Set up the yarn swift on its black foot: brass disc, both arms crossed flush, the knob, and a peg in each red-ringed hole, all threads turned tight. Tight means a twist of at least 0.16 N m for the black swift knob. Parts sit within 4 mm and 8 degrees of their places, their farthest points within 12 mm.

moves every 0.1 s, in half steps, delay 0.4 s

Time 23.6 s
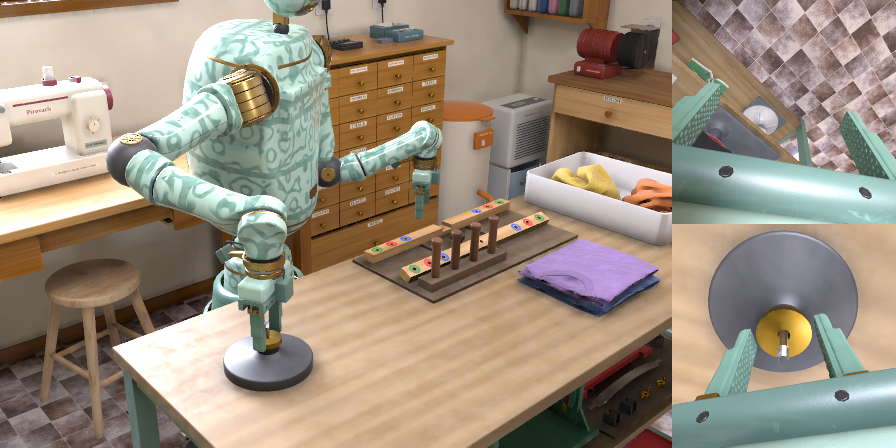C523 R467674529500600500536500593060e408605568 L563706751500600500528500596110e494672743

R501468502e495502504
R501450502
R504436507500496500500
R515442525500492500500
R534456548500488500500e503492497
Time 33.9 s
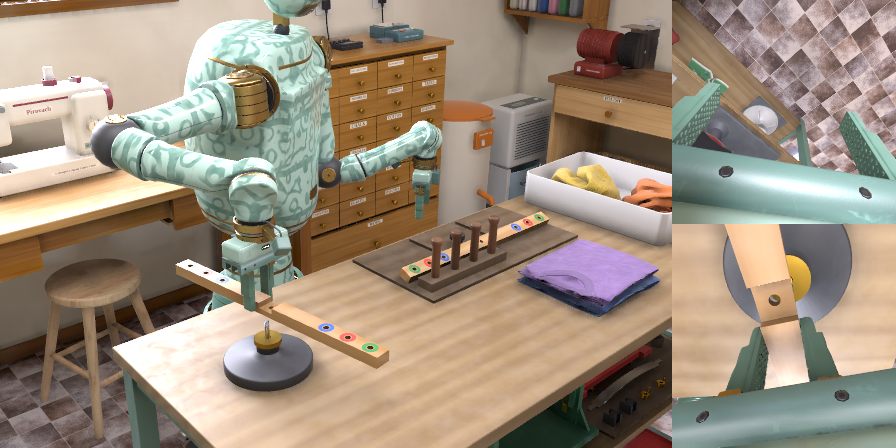C523 R463661536500600500433500426030e401598573 L563706751500600500528500596110e494672742

R498506499
R498508501
R500510500
R500510500
R500510500
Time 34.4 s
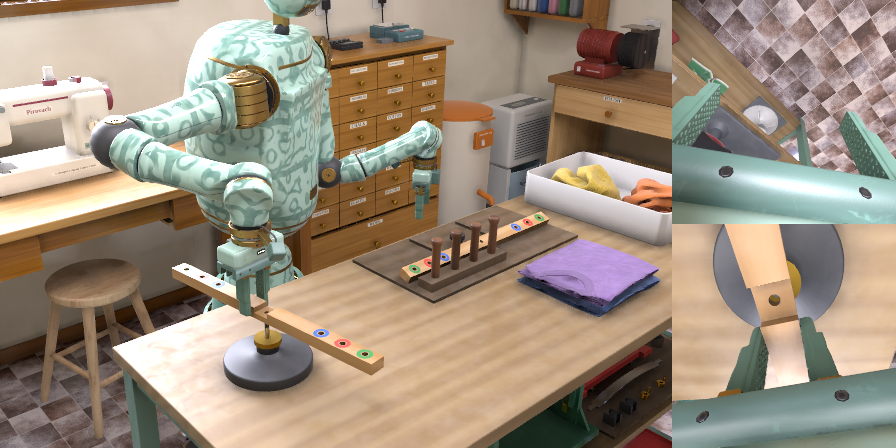C523 R462662535500600500433500426030e401598573 L563706751500600500528500596110e494672742

R498510501
R498508501
R501508502
R501510502
R500510500
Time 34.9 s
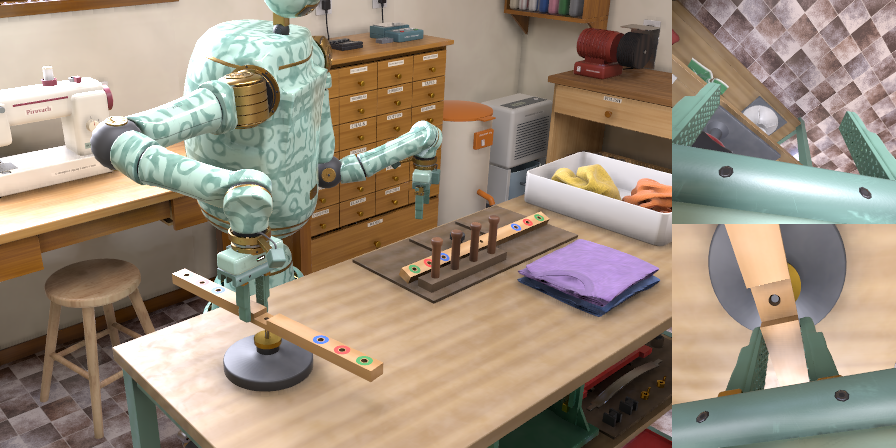C523 R462665535500600500433500426030e401599573 L563706751500600500528500596110e494672742

R500510500
R500510500
R499510502
R500508500
R500508500e502510499
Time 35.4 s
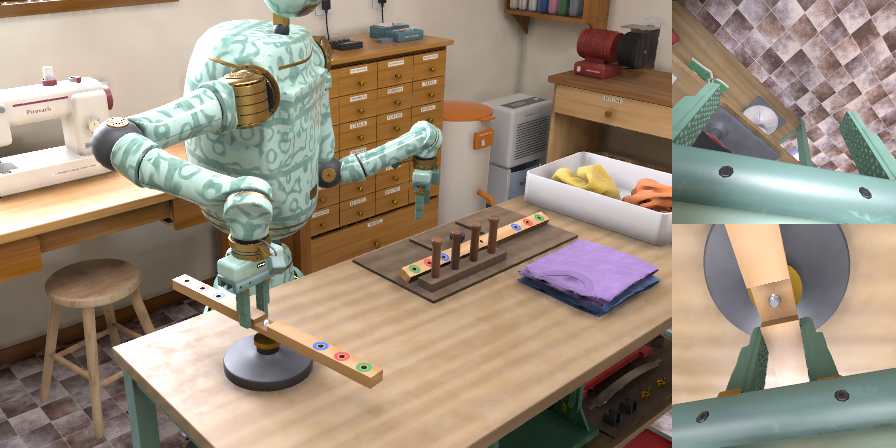C523 R461668535500600500433500426030e401599573 L563706751500600500528500596110e494672742

R500510500
R499508502
R500498500
hold
R500498500
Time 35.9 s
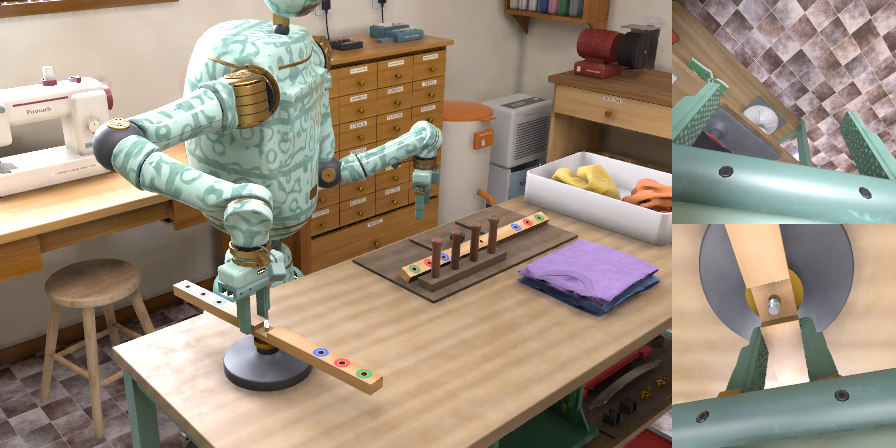C523 R462671535500600500433500426030e402600572 L563706751500600500528500596110e494672742

hold
hold
hold
R500498500500500500515
hold
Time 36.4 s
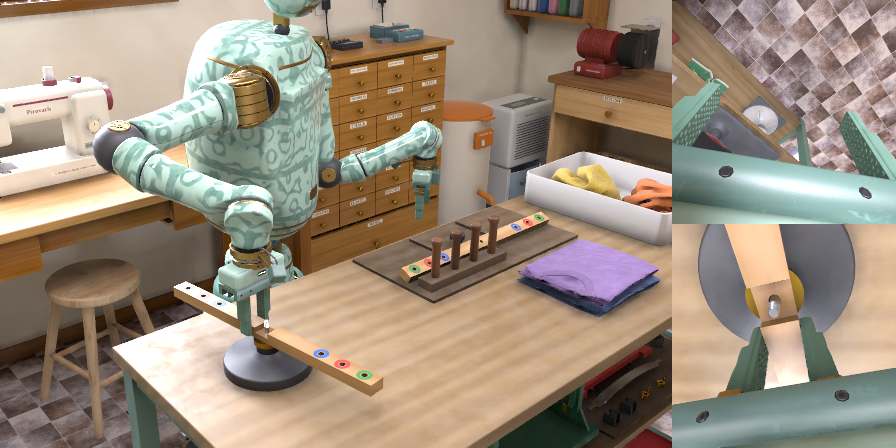C523 R462672534500600500433500426030e402601572 L563706751500600500528500596110e494672742

hold
hold
R498496501
R498484501
R501468502
R508450508500506500500
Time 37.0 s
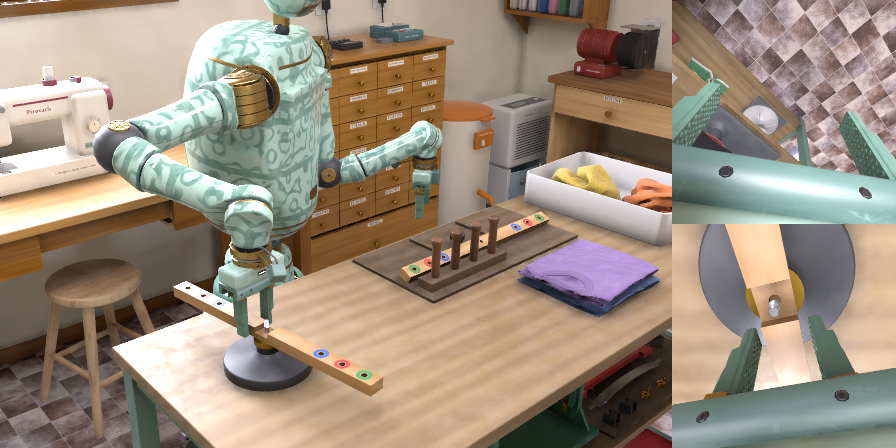C523 R462672535500600500433500426045e402601572 L563706751500600500528500596110e494672742

R519440517500514500500
R541442536500522500500e512484490
R563452555500526500500e528488480
R579466567500528500500
R585478574502530499500
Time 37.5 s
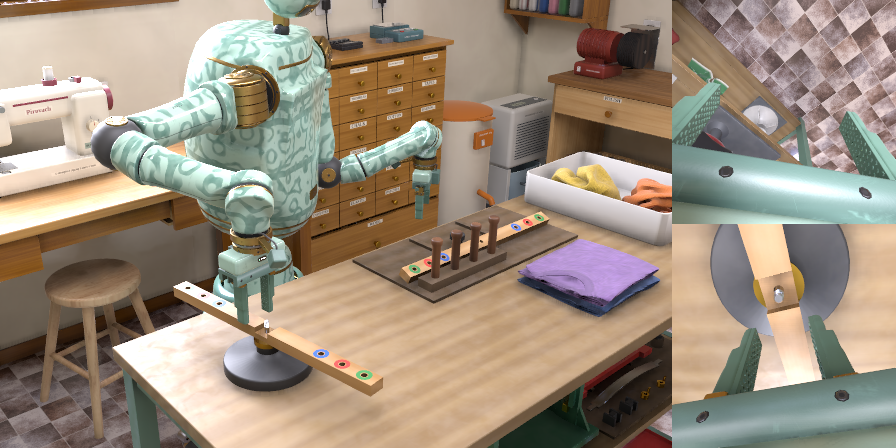C523 R463664536500600500430500428045e401599573 L563706751500600500528500596110e494672742

R588488577502532499500
R588494577500532500500
R588498575500532500500
R588498575502532499500
R588498575501532498500
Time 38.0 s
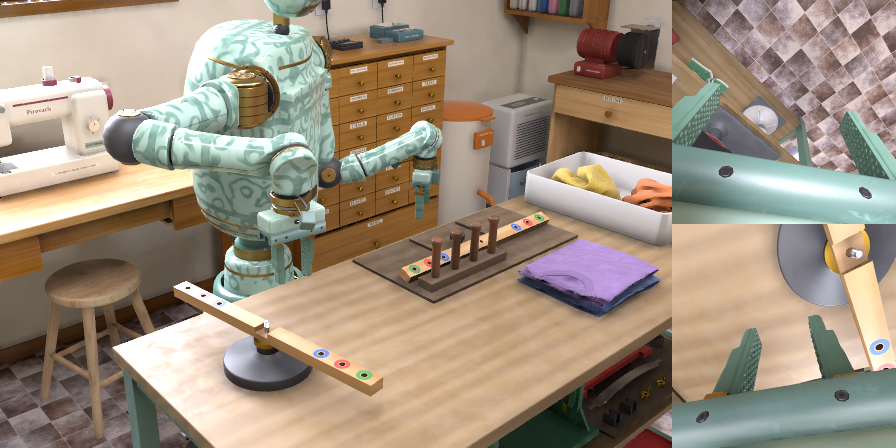C523 R481654551500600501415500447045e408594568 L563706751500600500528500596110e494672742

R588498577499532498500
R588498577500530500500
R588498575502530499500e611508488
R588498577501532498500
R588496575499532498500
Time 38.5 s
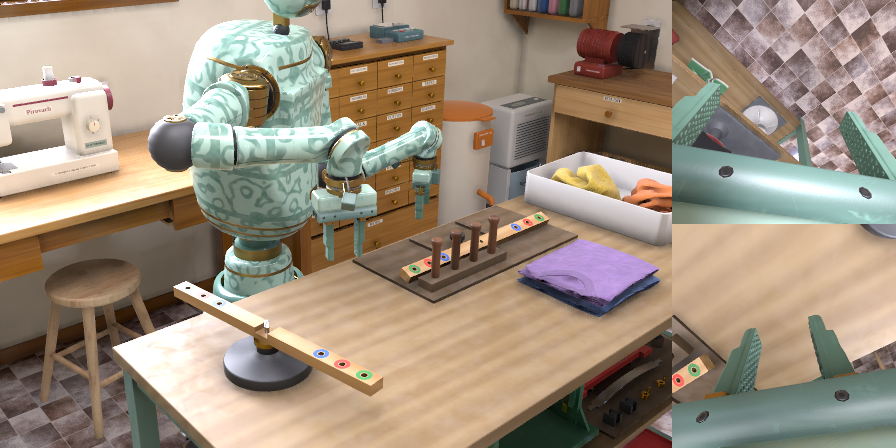C523 R504654571500600501404500473045e430594558 L563706751500600500528500596110e494672742

R588498575500532500500
R588498575500532500500
R588500577499532498500
R588498577501530498500
R588498575501530498500
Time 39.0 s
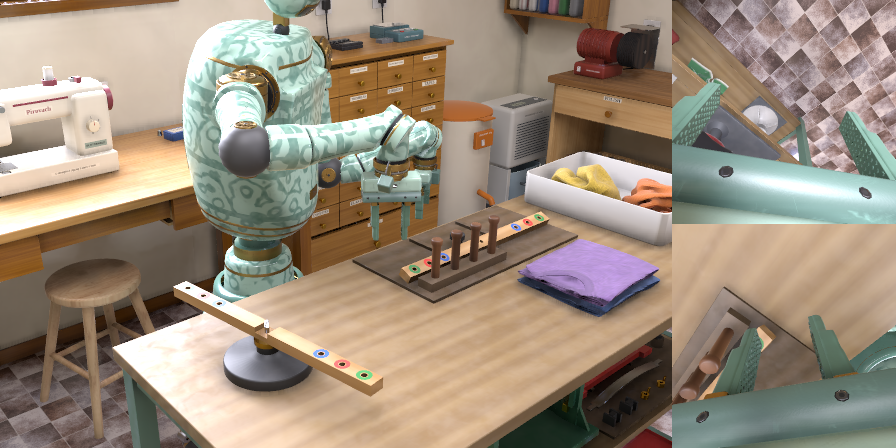C523 R527654591500600500400500500045e459597556 L563706751500600500528500596110e494672742

R588498575501532498500
R588498575499532498500
R588498575499532498500
R588498575499532498500
R588498575501532498500
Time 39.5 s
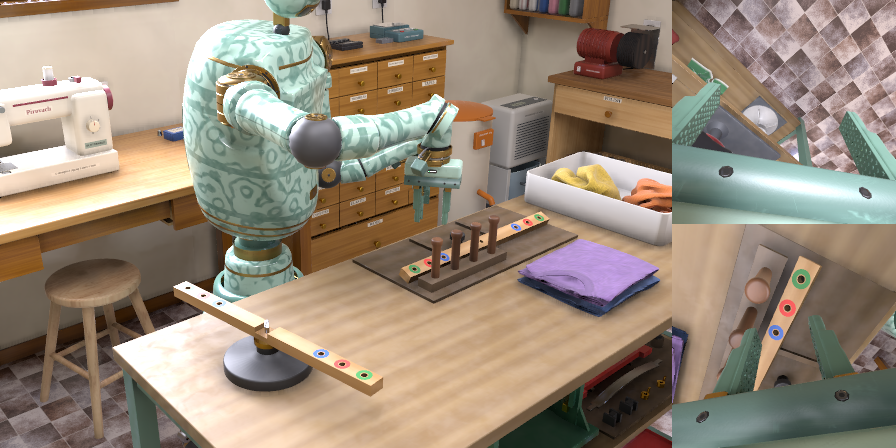C523 R549654610500600501404499528045e489596565 L563706751500600500528500596110e494672742

R587498573501530498500
R587500571499530498500
R573512560499526498500
R557530546499524498500
R537560527501524498500
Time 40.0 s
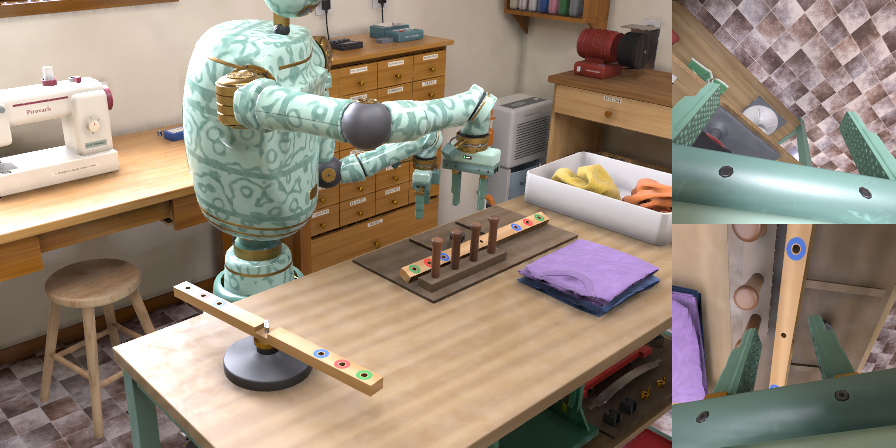C523 R572653630499600501416499554045e512595585 L563706751500600500528500596110e494672742

R523582514501526498500
R512576505499522498500
R504556499499516498500
R501528498
hold
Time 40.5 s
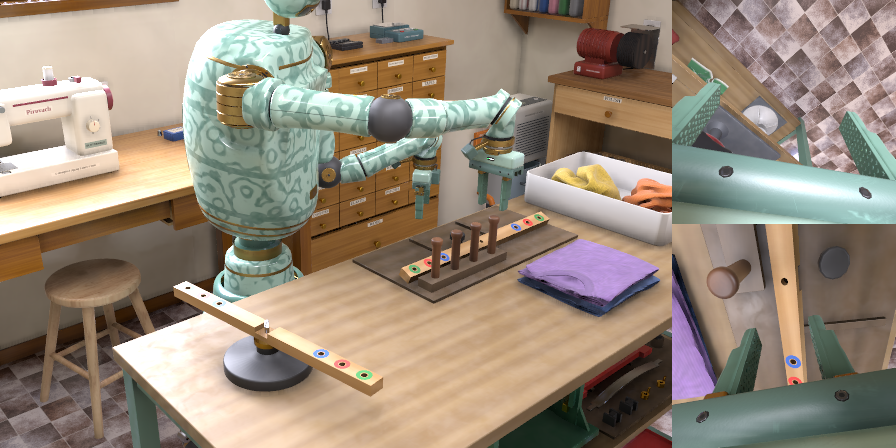C523 R587662644499600501430499572045e524598607 L563706752500600500528500596110e494672742

R499500498
hold
R498500499
R493506504
R490514509e499500498
R490530509
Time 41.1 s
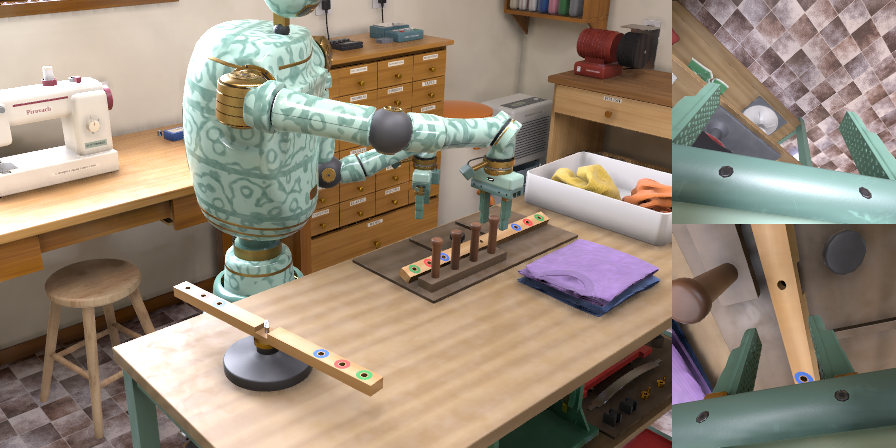C523 R588672644500600500437500578045e525605611 L563706751500600500528500596110e494672742

R495542505
R497546503
R500538500
R500528500
R500520500
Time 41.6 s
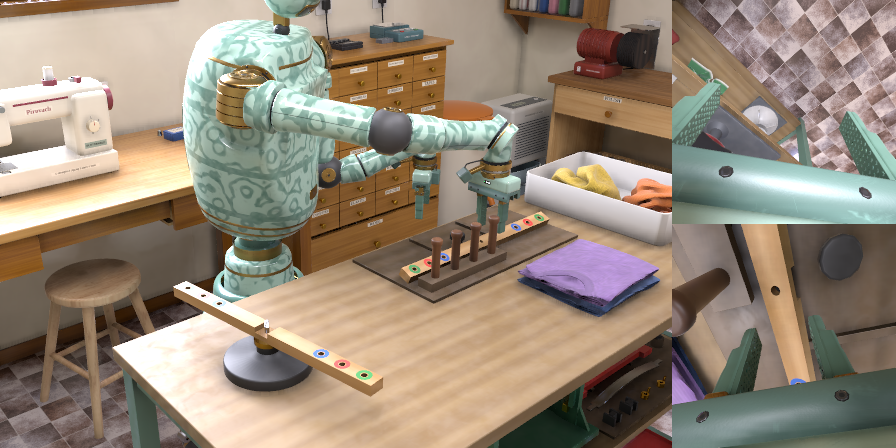C523 R587675645500600500437500578045e524606610 L563706752500600500528500596110e494672742

R499512498
R501504496
R506498492
R511498487
R512498484
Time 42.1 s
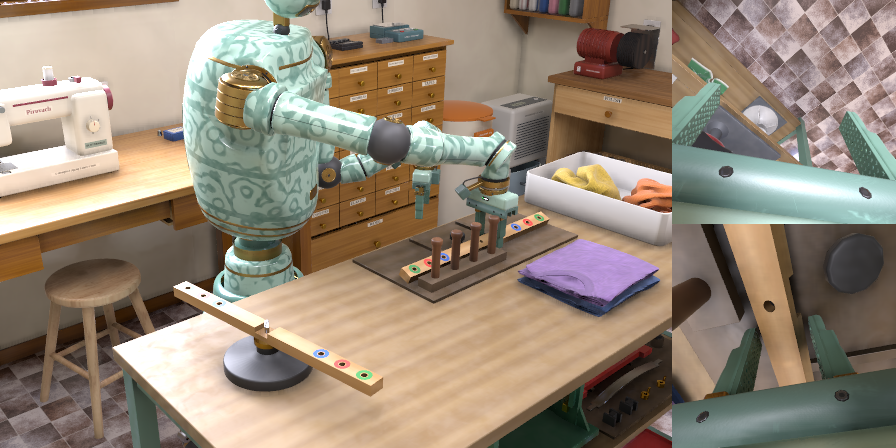C523 R587684646500600501437500578045e524611613 L563706751500600500528500596110e494672742

R510498485
R501498496
R494500508
hold
hold
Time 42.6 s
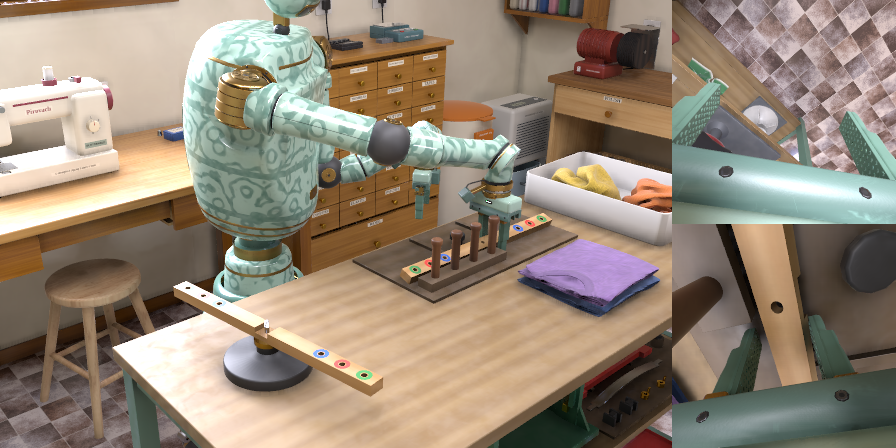C523 R589685643500600501437500578045e524612614 L563706751500600500528500596110e494672742

hold
R498498501
hold
R500498500500500500460
R500500500500500500460
R498500501500500500464
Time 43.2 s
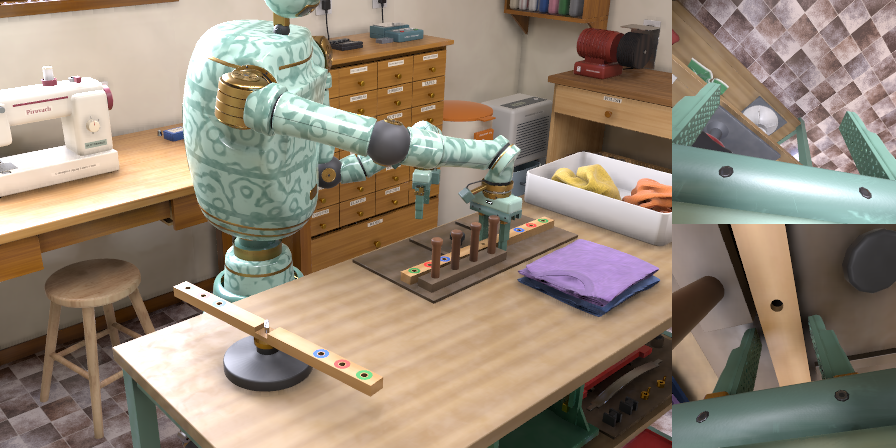C523 R588685643500600500437500578045e524612614 L563706751500600500528500596110e494672742

hold
R500490500
R500474500
R500446500
R498420501
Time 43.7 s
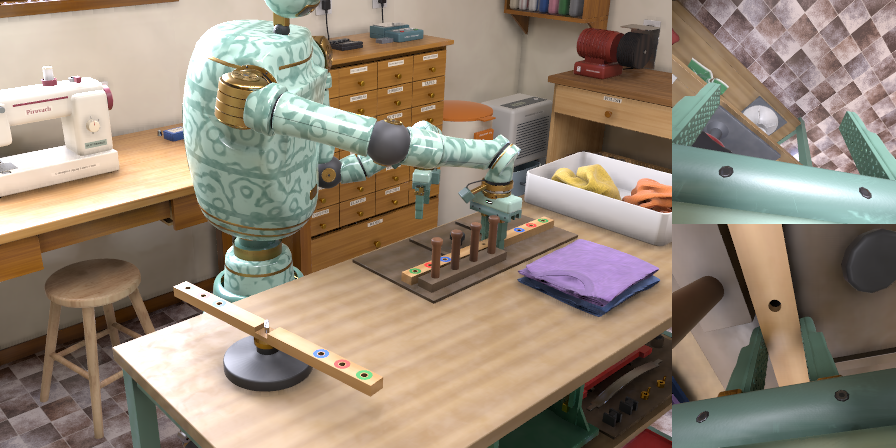C523 R588685643500600501437500578030e524612614 L563706751500600500528500596110e494672742

R498400501
R498394501e502436485
R492406492500500500500e498440478
R482428474
R466454447500498500500
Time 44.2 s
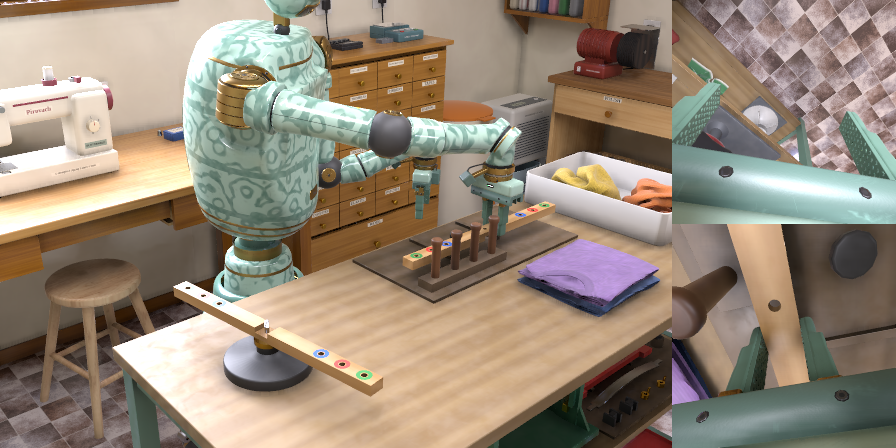C523 R588673643500600500437500578030e524607611 L563706751500600500528500596110e494672742

R453474422
R441486409501496502500
R436494406
R434498406499498502500
R432500407499498502500
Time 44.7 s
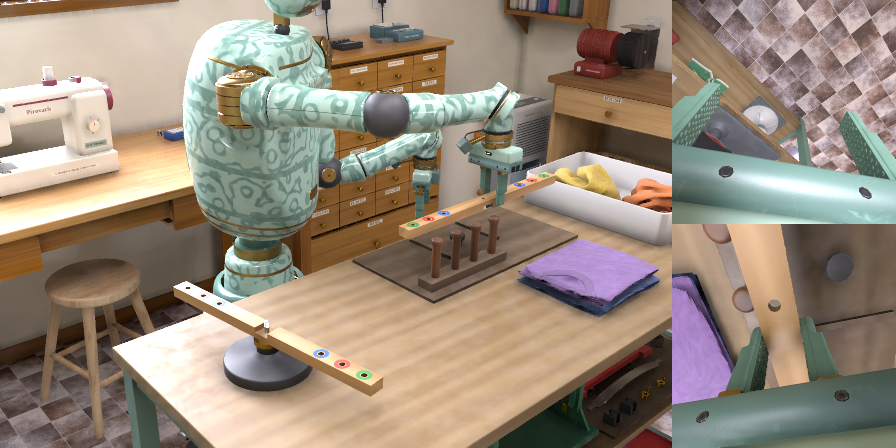C523 R584654636501600500436501577030e522594601 L563707752500600500528500596110e494672742

R430500407501496502500
R429500410
R427500410499498502500
R423498411499498502500
R422500414499496502500
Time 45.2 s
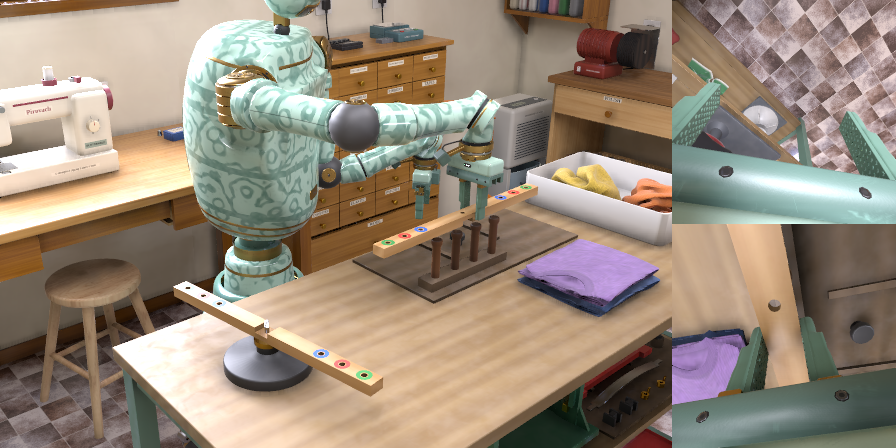C523 R568653612501600500434501575030e506593578 L563707751500600500528500596110e494672742

R422500416
R420500416500498500500
R419498419500498500500
R417498419501496502500
R416500422
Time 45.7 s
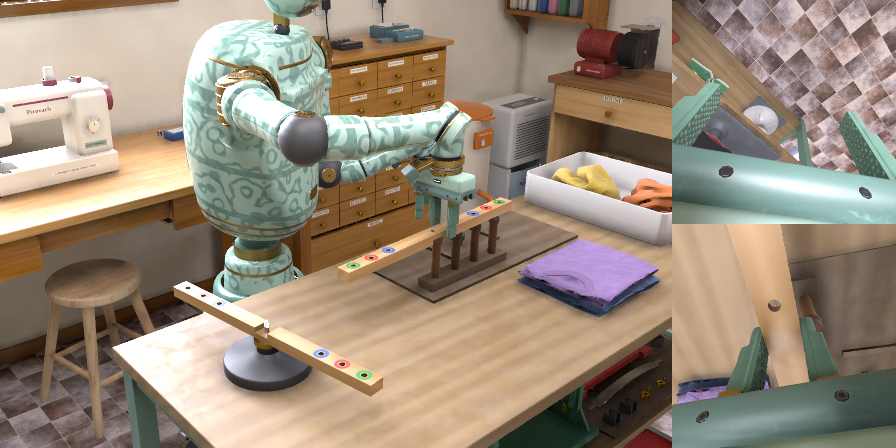C523 R549653590501600500432500573030e484594563 L563706751500600500528500596110e494672742

R414500424499498502500
R413500427498498501500
R413498427498498501500
R412498429501498502500
R410500432501498502500
